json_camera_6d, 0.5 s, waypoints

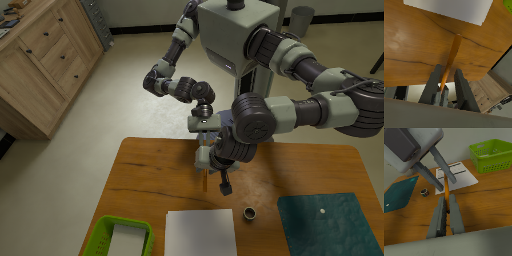R 43 93 670, 0 95 -30, -99 4 12, 9. L 37 133 645, -26 43 87, -96 -19 -19, 30. Camera 1450, -12 -60 -79
{"right": {"position": [0.043, 0.093, 0.670], "rotation": [-0.127, -0.300, -0.946, -0.992, 0.043, 0.120], "gripper": 0.009}, "left": {"position": [0.037, 0.133, 0.645], "rotation": [-0.078, 0.884, -0.461, -0.963, -0.186, -0.193], "gripper": 0.030}}

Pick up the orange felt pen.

{"right": {"position": [0.043, 0.093, 0.670], "rotation": [-0.127, -0.300, -0.946, -0.992, 0.042, 0.120], "gripper": 0.000}, "left": {"position": [0.052, 0.123, 0.623], "rotation": [-0.055, 0.882, -0.469, -0.961, -0.173, -0.214], "gripper": 0.054}}
